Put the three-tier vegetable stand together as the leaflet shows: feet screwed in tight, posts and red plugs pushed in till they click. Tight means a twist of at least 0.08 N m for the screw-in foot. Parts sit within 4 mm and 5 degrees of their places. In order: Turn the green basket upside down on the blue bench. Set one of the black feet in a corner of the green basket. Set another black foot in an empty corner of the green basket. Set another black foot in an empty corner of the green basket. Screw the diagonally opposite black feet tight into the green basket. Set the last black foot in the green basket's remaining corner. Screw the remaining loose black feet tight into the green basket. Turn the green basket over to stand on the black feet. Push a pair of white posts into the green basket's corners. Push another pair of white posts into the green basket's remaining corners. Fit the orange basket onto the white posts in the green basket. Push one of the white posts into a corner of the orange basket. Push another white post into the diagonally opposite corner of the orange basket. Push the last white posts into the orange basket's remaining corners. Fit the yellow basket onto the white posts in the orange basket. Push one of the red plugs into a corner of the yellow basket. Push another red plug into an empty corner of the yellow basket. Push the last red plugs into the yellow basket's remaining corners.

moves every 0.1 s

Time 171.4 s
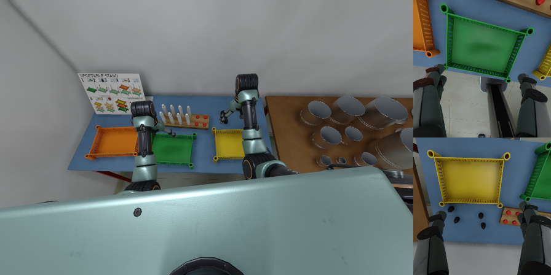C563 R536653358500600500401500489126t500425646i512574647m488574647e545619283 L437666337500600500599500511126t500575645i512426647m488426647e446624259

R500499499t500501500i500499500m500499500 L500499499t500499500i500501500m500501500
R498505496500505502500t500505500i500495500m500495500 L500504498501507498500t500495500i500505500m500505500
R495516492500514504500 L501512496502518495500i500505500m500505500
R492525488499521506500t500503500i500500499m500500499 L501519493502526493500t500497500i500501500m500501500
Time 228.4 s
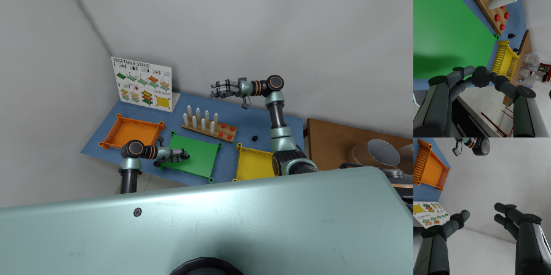C563 R507603356401500489504410458044t500469645i512530647m488530647e570618285 L468666308568572514571430511024t500520645i512479646m488479646e435627222

L478523458495499519500
L476519457495499519500
L475516456495499520500
L473512454495499520500
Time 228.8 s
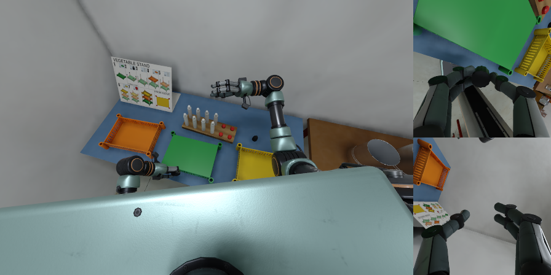C563 R507603356401500489504410458044t500469645i512530647m488530647e570618285 L458673291548587510586451516024t500521645i512479646m488479646e437623206

L471507455495499520500
L470502456495499520500
L469498456495500520500
L469493457495500520500
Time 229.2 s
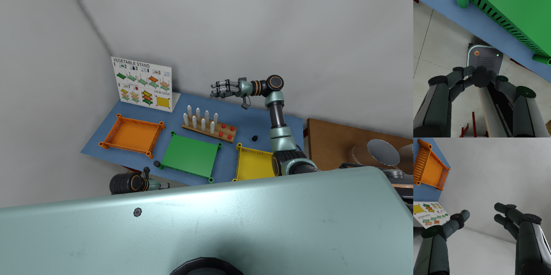C563 R507603357401500489504410458044t500469645i512530647m488530647e570618285 L443675270516599503597483519024t500521645i512479646m488479646e438615191

L470490461495500518500
L476491469496500515500
L483494479498500510500
L491496489499500506500
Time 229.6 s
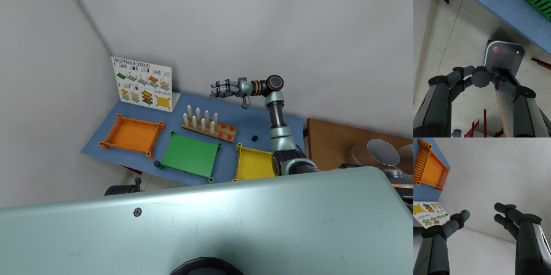C563 R507603357401500489504410458044t500469645i512530647m488530647e570618286 L433672258497600498598503520024t500521645i512479646m488479646e439607181

hold
hold
hold
hold
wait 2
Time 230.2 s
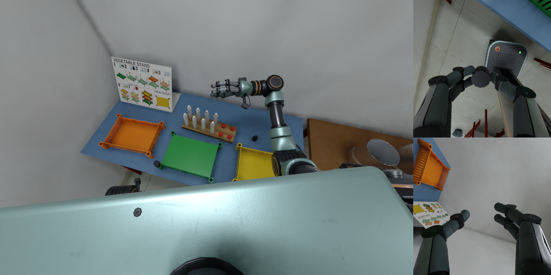C563 R507603357401500489504410458044t500469645i512530647m488530647e570618286 L433672258496600498598504520024t500521645i512479646m488479646e441607180

R499499498
hold
hold
hold
B500499497
